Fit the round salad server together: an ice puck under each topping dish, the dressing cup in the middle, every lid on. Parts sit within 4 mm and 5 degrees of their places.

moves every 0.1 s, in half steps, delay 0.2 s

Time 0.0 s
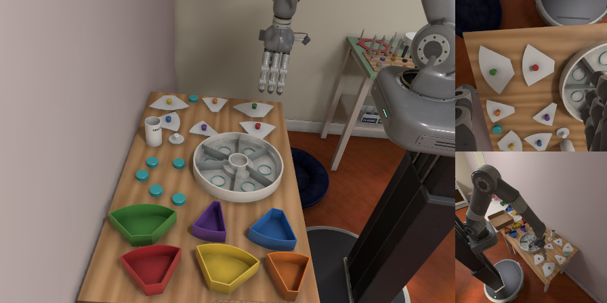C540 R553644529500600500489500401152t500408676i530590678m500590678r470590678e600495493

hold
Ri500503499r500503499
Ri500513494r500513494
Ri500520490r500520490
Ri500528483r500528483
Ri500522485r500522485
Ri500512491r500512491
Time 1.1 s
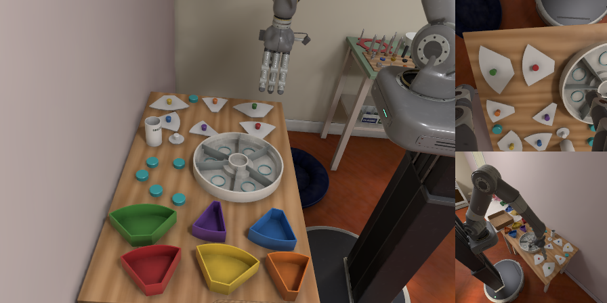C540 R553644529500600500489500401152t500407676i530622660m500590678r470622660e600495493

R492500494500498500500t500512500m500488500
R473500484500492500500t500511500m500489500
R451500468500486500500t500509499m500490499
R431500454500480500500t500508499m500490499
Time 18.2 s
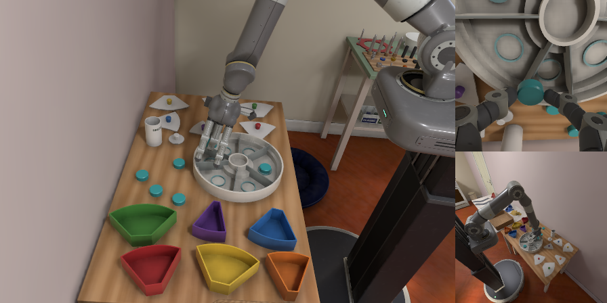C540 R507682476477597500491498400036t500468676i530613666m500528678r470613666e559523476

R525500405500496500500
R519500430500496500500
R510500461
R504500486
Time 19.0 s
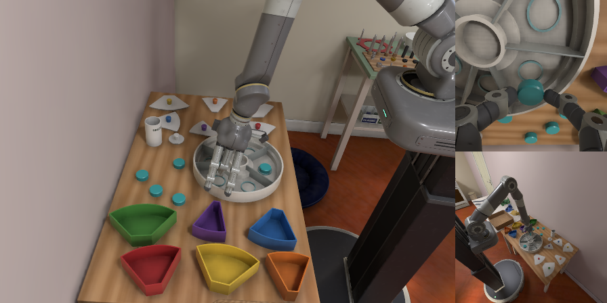C540 R513682450477597499496498400036t500468676i530613666m500528678r470613666e555520450

R502524499
R500530500
R500528500
R500524500
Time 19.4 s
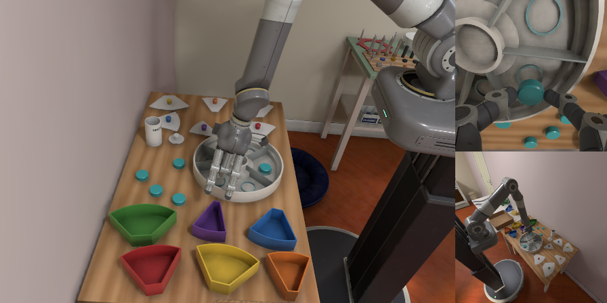C540 R514686450478597499496498400036t500468676i530613666m500528678r470613666e553522449

R500522500
R500518500i500499501m500497500r500499501
R500512500t500501500i500499500m500499500r500499500
R500506500t500499500i500500499m500501500r500500499
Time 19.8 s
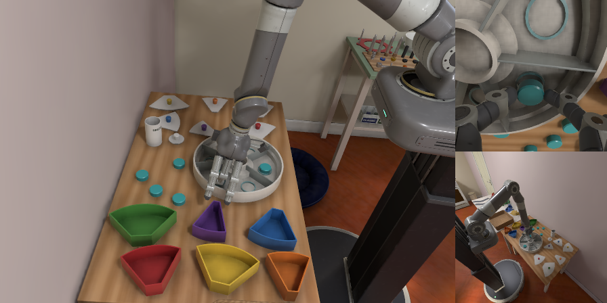C540 R514692450478597499496498400036t500468676i530613666m500528678r470613666e550527448

R500502500t500497500i500501499m500502500r500501499
hold
hold
Ri500505497m500502500r500505497
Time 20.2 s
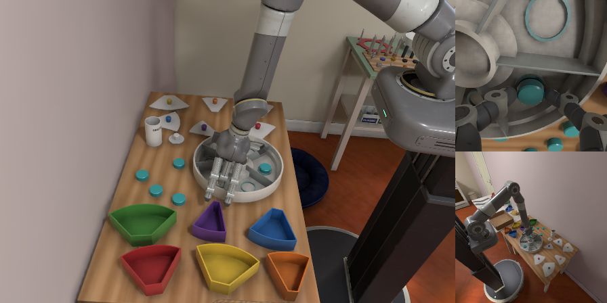C540 R514693450478597499496498400039t500467676i530613665m500529678r470613665e550529448

Ri500507495r500507495
Ri500508494r500508494
Ri500506495r500506495
hold
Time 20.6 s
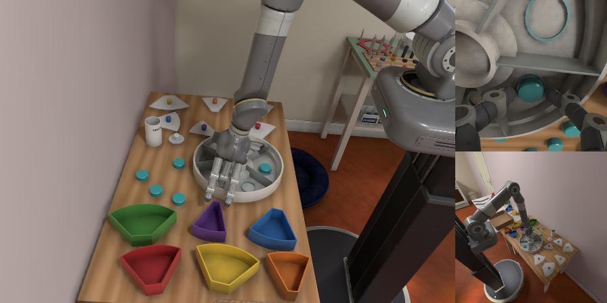C540 R514693450478597499496498400042t500466676i530619662m500531678r470619662e550529448

hold
R500488500i500501499r500501499
R500474500
R500454500
R501440502t500497500i500502498m500504499
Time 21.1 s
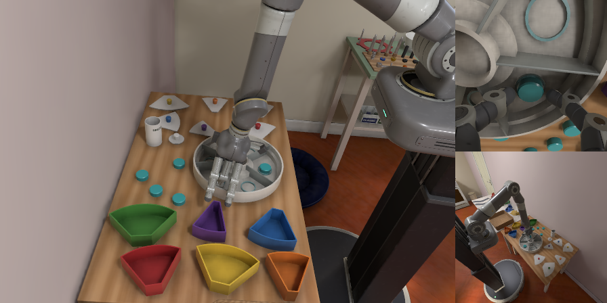C540 R514692450478597499496498400042t500466676i530623658m500532678r470624658e550528448

R493450504499502498500
R482472510499506496500m500503500
R456490521497514492500
R433498531494522487500e490524556
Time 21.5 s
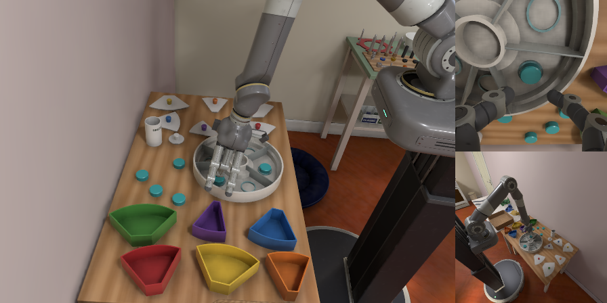C540 R513681450478597499495498400046t500464676i530623659m500534678r470623658e556519450

R414500540492526484500e483540561
R405500545492530484500
R405502545494530483500
R414510540495526485500
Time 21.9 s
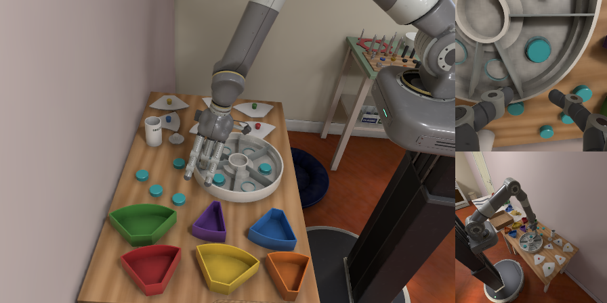C540 R500680457486599498480495402049t500463676i530623659m500535678r470623658e554523461

R438530530497520491500
R462548519500514494500
R482544510
R494530502
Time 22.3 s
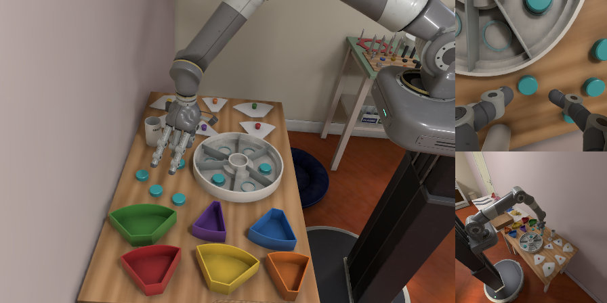C540 R482683465497600496461495408049t500463676i530623659m500535678r470623658e548539467

R500514500r500502498
hold
hold
hold
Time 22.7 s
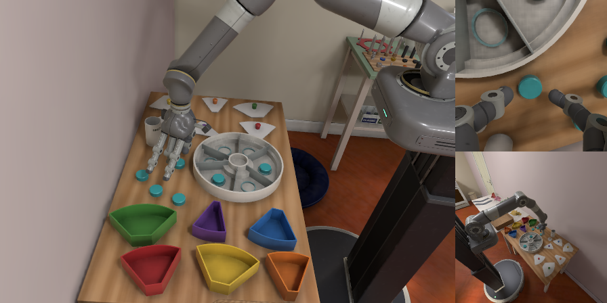C540 R479690466498600496458496409049t500463676i530623659m500535678r470623658e545546466

R500508500
R500516500
R500522500
R500522500t500504500i500502498m500496500r500502498
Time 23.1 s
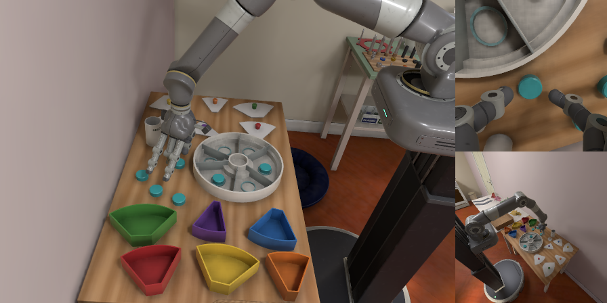C540 R479692466498600496458496409049t500463676i530623659m500535678r470623659e545547466

R502518499t500505500m500495500
R500512500m500495500
R500506500498502501500t500505500m500495500
Rt500505500m500495500
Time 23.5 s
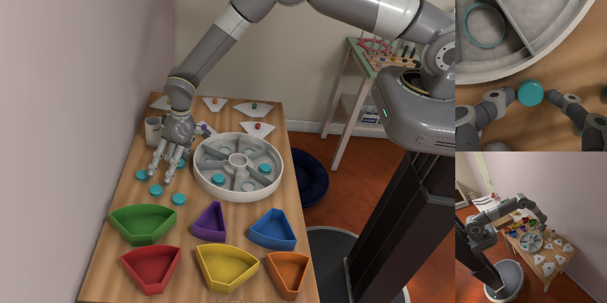C540 R479696466498600496458496409044t500465676i530622659m500532678r470622659e544551466

R500500500500500500500t500505500m500495500
Rt500501500i500502498m500497499r500502498
Rt500501499i500499500m500496498r500499500
Ri500498501r500498501
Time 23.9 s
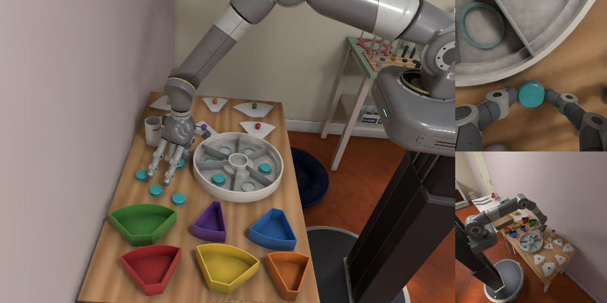C540 R479696466498600496457495410036t500469676i530622660m500529679r470622659e544551467

R501498502i500499501m500496499r500499501
R500488500i500501499r500501499
R500474500
R503452501
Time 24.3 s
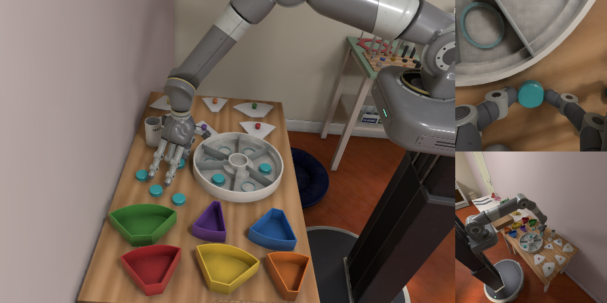C540 R479696466498600496457495410036t500468676i530616664m500528678r470616664e544551467

R508438504500502500500i500498501m500497499r500498502
R521446512500512500500i500496503r500496503
R544466523499522498500
R568486538499534498500i500496503r500499500
